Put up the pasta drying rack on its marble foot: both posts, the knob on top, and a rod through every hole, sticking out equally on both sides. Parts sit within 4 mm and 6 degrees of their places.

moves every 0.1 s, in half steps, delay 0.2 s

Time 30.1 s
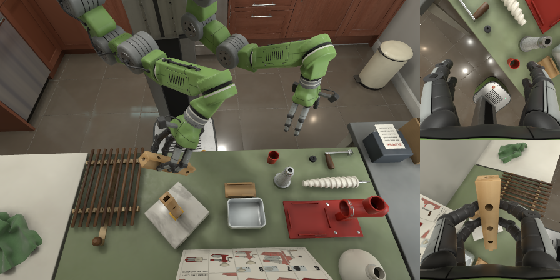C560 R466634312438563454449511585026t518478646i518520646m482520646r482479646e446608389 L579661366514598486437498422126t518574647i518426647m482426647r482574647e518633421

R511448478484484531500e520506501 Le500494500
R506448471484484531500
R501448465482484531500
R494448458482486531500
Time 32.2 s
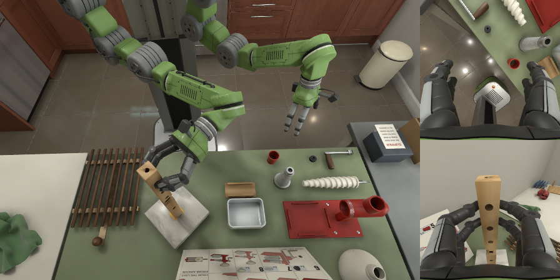C560 R466621294432515429428500569026t518478646i518520646m482520646r482479646e449616387 L579661366514598486437498422126t518574647i518426647m482426647r482574647e518633421

R496514503
R496518503
R496522503
R496522503
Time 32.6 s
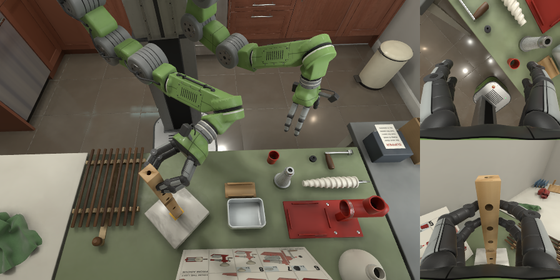C560 R466625294432515429428500569026t518478646i518520646m482520646r482479646e449618387 L579661366514598486437498422126t518574647i518426647m482426647r482574647e518633421

R496518503500498498500
R496512503
R496506503
hold
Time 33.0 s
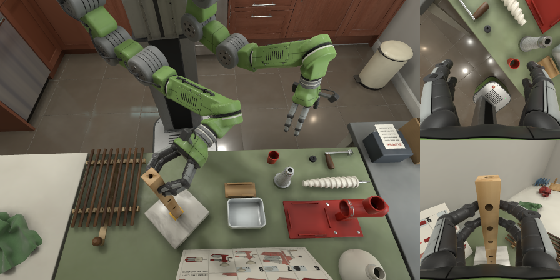C560 R466628294432516428427501569026t519478646i518520646m482520646r482479646e448620388 L579661366514598486437498422126t518574647i518426647m482426647r482574647e518633421

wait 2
R498502502t500510496i500485495m500485495r500515495
Rt500501500i500499500m500499500r500501500
R496500503t500499500i500501500m500501500r500499500
R496498503t500499500i500501500m500501500r500499500
Rt500498500i500501500m500501500r500499500
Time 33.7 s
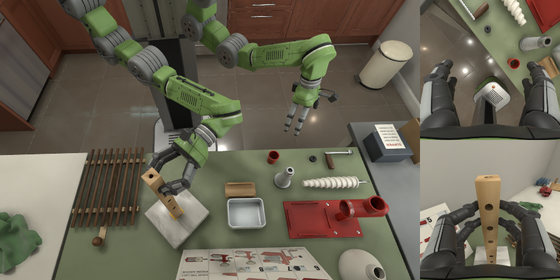C560 R466628294432516428427500569030t519476646i518522647m482523646r482476647e449620388 L579661366514598486437498422126t518574647i518426647m482426647r482574647e518633421

Rt500498500i500502500m500502500r500498500
Rt500491500i500510500m500510500r500491500
Rt500493500m500509500
Ri500507500r500494500
hold
R498498502t500498500i500503500m500503500r500498500
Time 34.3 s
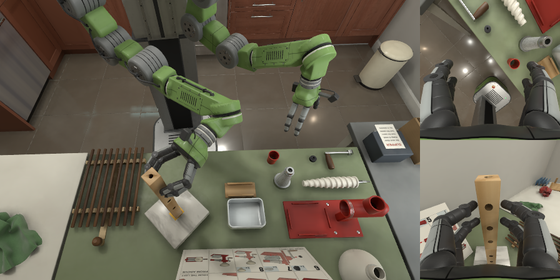C560 R466628294432516428427500569046t519468646i518531647m482530647r482469647e448620388 L579661366514598486437498422126t518574647i518426647m482426647r482574647e518633421

R503496508
R511494517
R523492531
R533492544
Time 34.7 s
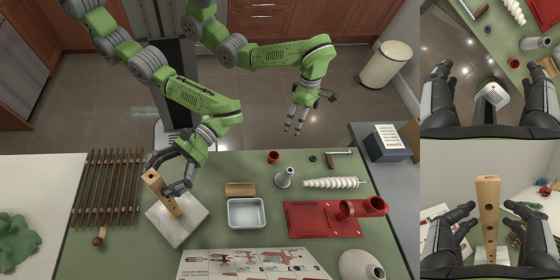C560 R467628295432516428427501569051t519467646i518534647m482534647r482467647e449619388 L579661366514598486437498422126t518574647i518426647m482426647r482574647e518633421

R532496550497500496500
R522506551495500493500
R500526553491500483500
R475542550488502475500
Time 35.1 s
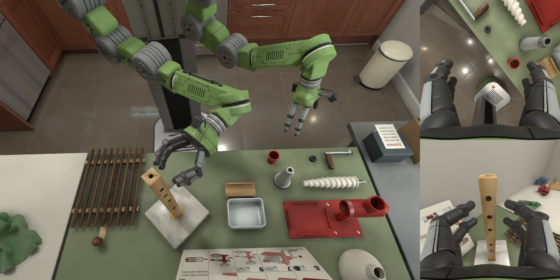C560 R474627304433516428427503568051t519466646i518534647m482534647r482466647e452619393 L579661366514598486437498422126t518574647i518426647m482426647r482574647e518633421

R454548541485504470500
R444544531485506466500
R437536522485510466500
R433528514485514466500
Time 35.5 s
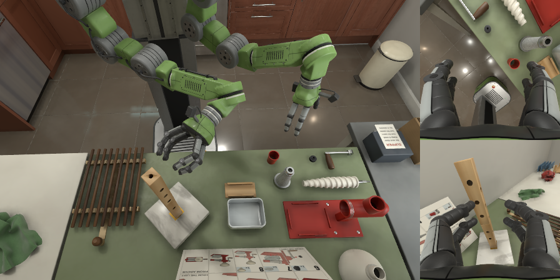C560 R468636313436522426430523568051t519466646i518534647m482534647r482466647e442630401 L579661366514598486437498422126t518574647i518426647m482426647r482574647e518633421

R434520504483516468500
R433516498483518468500
R432510494485518468500
R432508492485516468500
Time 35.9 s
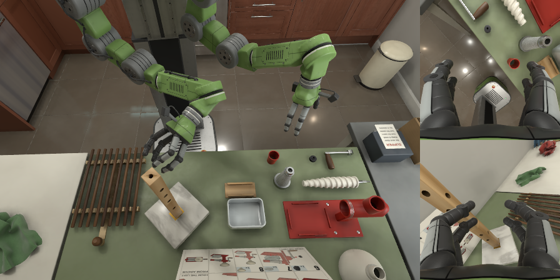C560 R453643315436530430448550569051t519466646i518534647m482534647r482466647e432636404 L579661366514598486437498422126t518574647i518426647m482426647r482574647e518633421

R431504488483516468500
R433500486483518470500
R435498483485518470500
R437498481485518470500
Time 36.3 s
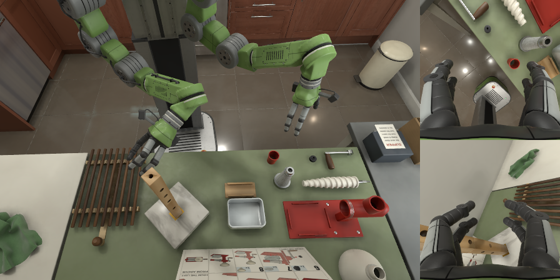C560 R440644313436537433468566567051t519466646i518534647m482534647r482466647e424640405 L579661366514598486437498422126t518574647i518426647m482426647r482574647e518633421

R436498477485518470500
R436498477483518468500
R438496475485518468500
R440498475485518468500
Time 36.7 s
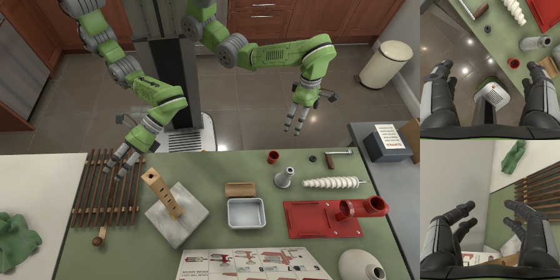C560 R425644308437545437497580560051t519466646i518534647m482534647r482466647e419642404 L579661366514598486437498422126t518574647i518426647m482426647r482574647e518633421

R441498472485518470500
R441498470487518470500
R443498470487516468500
R445500470487516468500
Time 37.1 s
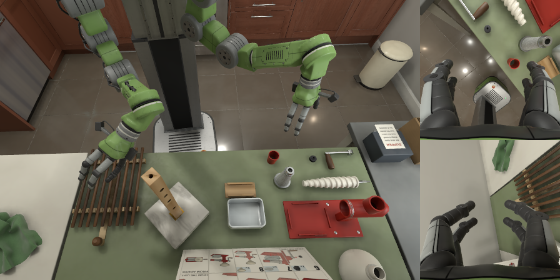C560 R414645302439552440521583552051t519466646i518534647m482534647r482466647e415642400 L579661366514598486437498422126t518574647i518426647m482426647r482574647e518633421

R449502469489518467500
R451504469489518467500
R455506468489518467500
R457508468491518467500
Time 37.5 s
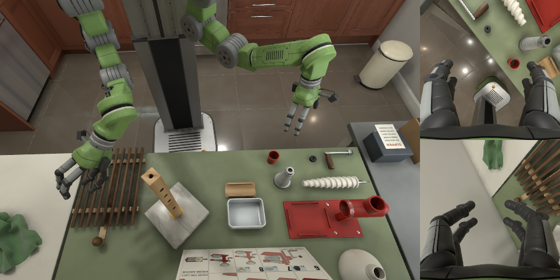C560 R402645295445561443547579540051t519466646i518534647m482534647r482466647e412642394 L579661366514598486437498422126t518574647i518426647m482426647r482574647e518633421

R459510468491518467500
R463514467493518467500
R469518466493520467500
R473522468495520468500
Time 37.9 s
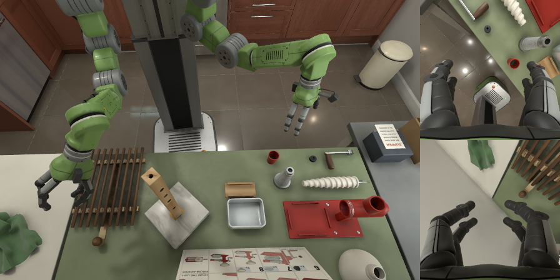C560 R393649287455571446573564525051t519466646i518534647m482534647r482466647e408641387 L579661366514598486437498422126t518574647i518426647m482426647r482574647e518633421

R477526469495518468500
R481532470495518466500
R490538471497520466500
R496544470499520466500
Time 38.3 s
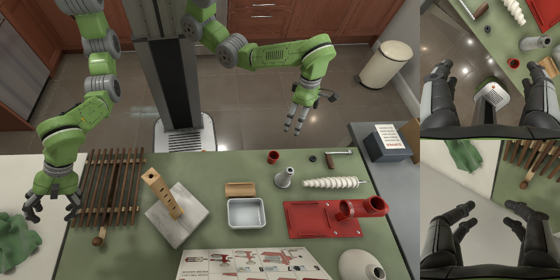C560 R388655279466579449589545510051t519466646i518534647m482534647r482466647e404639380 L579661366514598486437498422126t518574647i518426647m482426647r482574647e518633421

R504552471499520466500
R512562474499518468500
R525570478501518467500
R532578481501518467500
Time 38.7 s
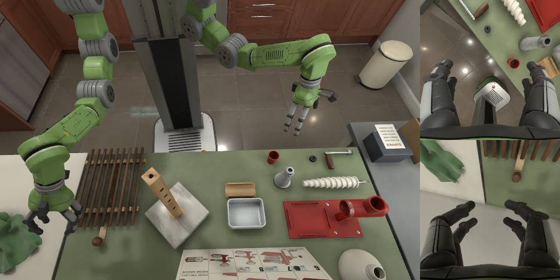C560 R389667273479586453598522496051t519466646i518534647m482534647r482466647e401639375 L579661366514598486437498422126t518574647i518426647m482426647r482574647e518633421

R532582485502516473500
R529578490501512480500
R519556495500506488500
R508534501
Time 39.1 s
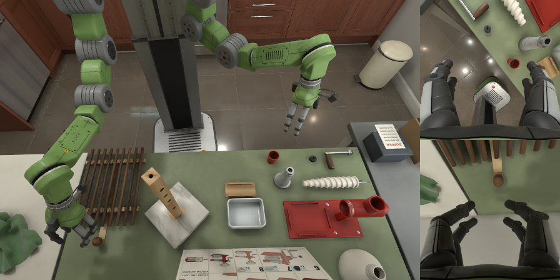C560 R395682269490590457599504484051t519466646i518534647m482534647r482466647e401641372 L579661366514598486437498422126t518574647i518426647m482426647r482574647e518633421

R503514504
hold
hold
hold
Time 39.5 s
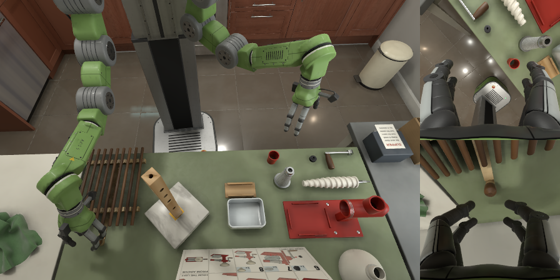C560 R397689269492590457598500483051t519466646i518534647m482534647r482466647e401642372 L579661366514598486437498422126t518574647i518426647m482426647r482574647e518633421

R498498500500500498500
hold
R500504500i500499500m500499500r500501500
R499514496t500506499i500491498m500491498r500509498
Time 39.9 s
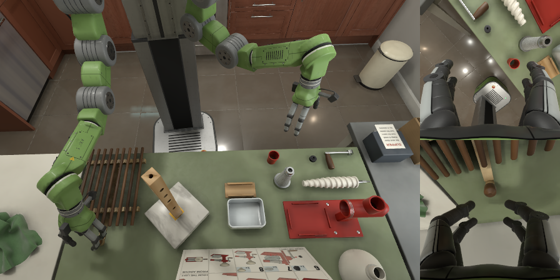C560 R397689268493590457598499483051t519466646i518534647m482534647r482466647e401642372 L579661366514598486437498422126t518574647i518426647m482426647r482574647e518633421

R499526490t500502500i500498500m500498500r500502500
R498538486t500504499i500493499m500494499r500507499
R499544490t500511498i500484497m500484497r500516497e500490490
R499540496t500502500i500497500m500497500r500504500
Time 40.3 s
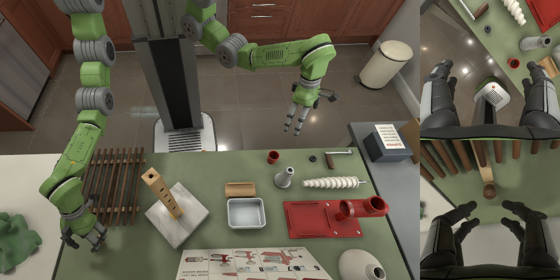C560 R397694266493590457599500483044t519470646i518529646m482529646r482471646e400641370 L579661366514598486437498422126t518574647i518426647m482426647r482574647e518633421

R498532500t500498501i500505501m500504501r500495501
R499524504i500510502
R498512502
hold
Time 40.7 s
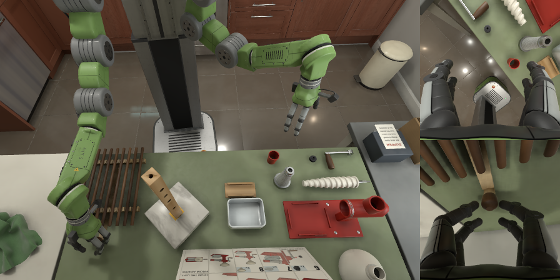C560 R397702265493590457599500483040t519471646i518528646m482527646r482473646e400641369 L579661366514598486437498422126t518574647i518426647m482426647r482574647e517632421

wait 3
R500498502
hold
R500498502
R500498502
hold
hold
Rt500502500i500497500m500498500r500502500
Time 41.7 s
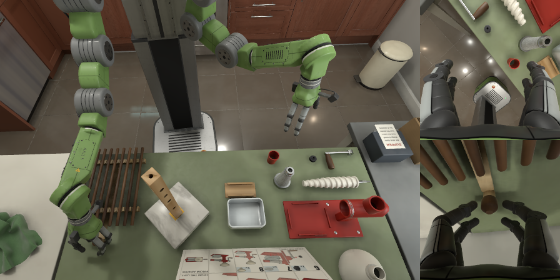C560 R397703265493590457599499483043t519471646i518530646m482529646r482470646e401641369 L579661366514598486437498422126t518574647i518426647m482426647r482574647e517632421

Rt500508500i500492500m500492500r500508500
Rt500511500i500488500m500489500r500512500
Rt500508500i500492500m500492500r500508500
Rt500505499i500492498m500492498r500508498
Rt500511496i500483494m500484494r500515494
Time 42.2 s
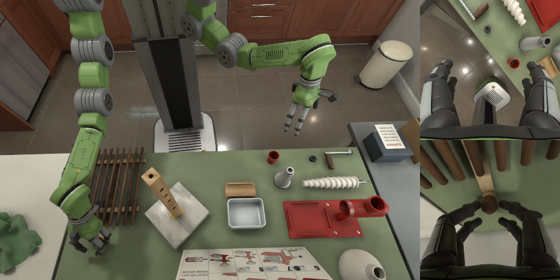C560 R397703265493590457599499483026t519479647i518521647m482520646r482480646e401641369 L579661366514598486437498422126t518574647i518426647m482426647r482574647e517632421

Rt500518492i500473488m500476489r500524489
Rt500519492i500473488m500478490r500522490
Rt500521491i500471487m500485493r500516493
Rr500513494
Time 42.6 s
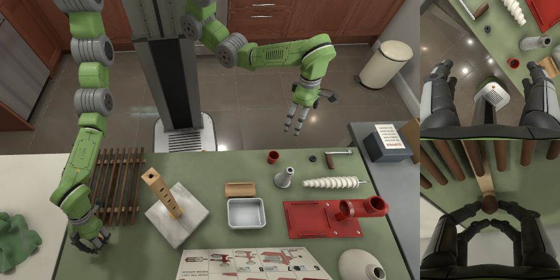C560 R397703265493590457599499483023t519480646i518520646m482505640r482494641e401641369 L579661366514598486437498422126t518574647i518426647m482426647r482574647e517632421

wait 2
R500490502
R500478502
R501460504
R505442503500498502500
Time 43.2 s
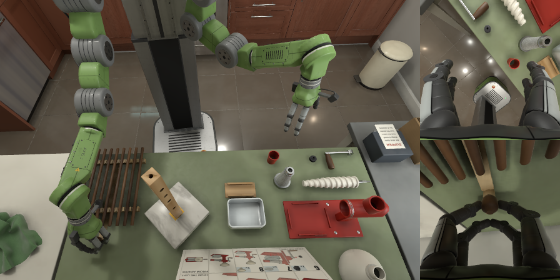C560 R397701265493590457599499483023t519481646i518520646m482505641r482495641e401641370 L579661366514598486437498422126t518574647i518426647m482426647r482574647e517632421

R511426506501494504500
R520412511499492506500
R526404514501490508500
R531400516501490508500
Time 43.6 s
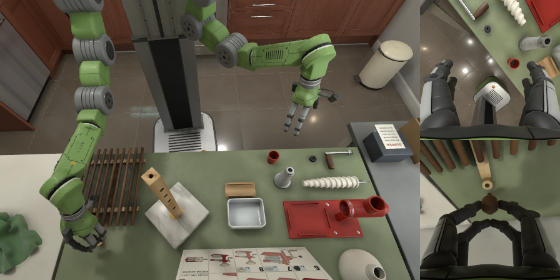C560 R401683267492589456599503487023t519481646i518520646m482505641r482495641e402639371 L579661366514598486437498422126t518574647i518426647m482426647r482574647e517632421

R535396517501490506500
R535398519503490506500
R536398521503492506500
R537398521503492504500
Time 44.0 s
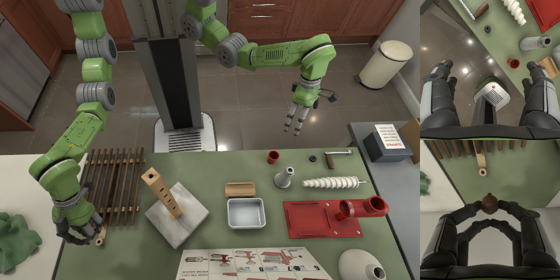C560 R407664270491589456600507494023t519481646i518520646m482505641r482495641e406634370 L579661366514598486437498422126t518574647i518426647m482426647r482574647e517632421

R539400520502490502500
R541400520502490502500
R544402522502490502500
R546402523502490500500
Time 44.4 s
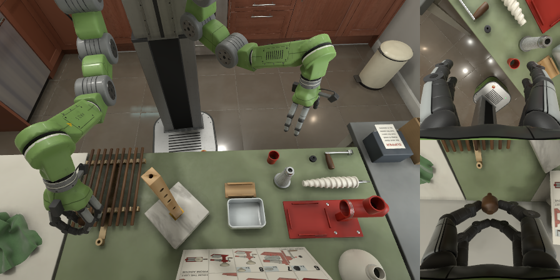C560 R417640274492589456600509502023t519481646i518520646m482505641r482495641e410625368 L579661366514598486437498422126t518574647i518426647m482426647r482574647e517632421

R548404523504488499500
R552406523504486497500
R556408524502486498500
R558412526502486498500
